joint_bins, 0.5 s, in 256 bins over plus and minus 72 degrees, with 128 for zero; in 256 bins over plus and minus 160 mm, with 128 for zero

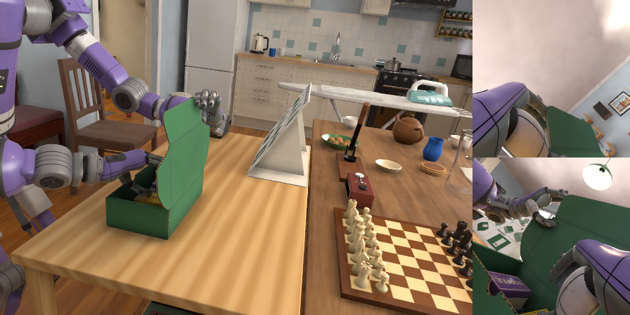R joints 43 39 -42 101 74 -10 -34, 536 -54 861, 48 47 -74, 53 51 68, 41, tips 15 21 124, 21 77 125, 4 78 125, -12 78 122. L joints 64 13 -10 49 135 -83 -102, 589 65 1004, 23 -96 -16, 2 17 -98, 52, tips 21 -15 125, 19 -84 125, 4 -81 125, -13 -84 122. Torso joints 437. Base. Camera 879 -706 1230, -22 91 -36, 96 27 11

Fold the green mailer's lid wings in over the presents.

128 128 127 128 129 129 127 158 128 124 128 128 128 128 128 128 128 128 128 128 124 130 127 137 123 124 94 92 127 132 129 128 129 128 128 130 128 128 131 128 128 128 128 128
